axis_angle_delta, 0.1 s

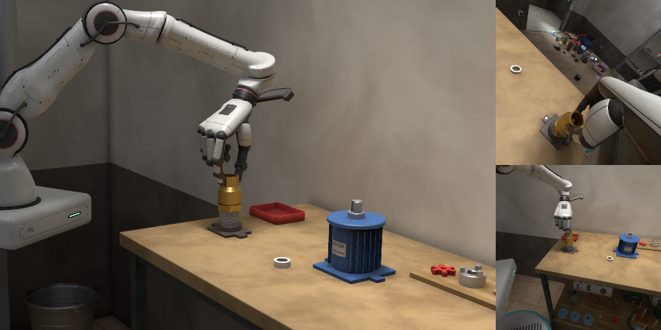R 513 309 146, 0 0 -100, -26 -97 0, 20, tips 23 35 176, 21 91 178, 9 62 99, -14 57 88, -30 56 79. Base. Camera 1475 -1475 585, -44 87 -20, 89 46 2

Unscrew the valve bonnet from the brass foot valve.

position: -0.3 0.1 0.2; rotation: -0.02 -0.01 1.00 26.9; gripper: 0.5; thumb: -0.1 1.8 -0.5; index: 0.3 -2.1 -0.7; middle: 0.0 0.0 -0.4; ring: 0.0 0.0 -0.4; little: 0.1 0.1 -0.3
base: 0.0 0.0 0.0
